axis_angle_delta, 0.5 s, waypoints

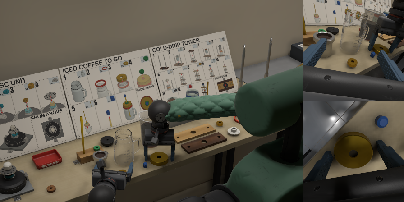R 785 -104 812, 0 0 -100, 51 86 0, 90. L 744 104 884, 77 -63 -8, -63 -77 0, 103. Base. Camera -573 736 1979, 75 -44 -50, -51 -86 1

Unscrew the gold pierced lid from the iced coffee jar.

right position: 0.0 0.1 2.1; rotation: 0.63 -0.13 -0.77 3.9; gripper: 9.0
left position: 0.0 0.0 0.0
